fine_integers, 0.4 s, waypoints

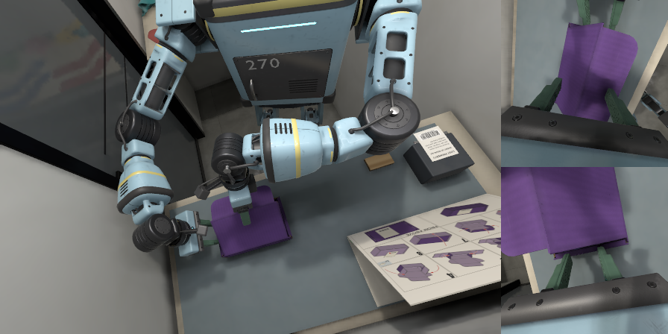R 537 -204 92, -13 37 -92, 94 34 0, 45. L 472 -98 176, 33 -4 -94, -88 -37 -30, 76. Base. Camera 602 56 798, -37 -21 -91, -9 98 -19
53735,-20418,9211,-16106,-22845,-3319,4501,47211,-9815,17590,-24346,16629,-4475,7558,0,0,0

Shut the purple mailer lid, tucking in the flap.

53699,-20355,8232,-16229,-22868,-3205,4489,47940,-9590,15322,-24340,16710,-4390,7164,11,31,1
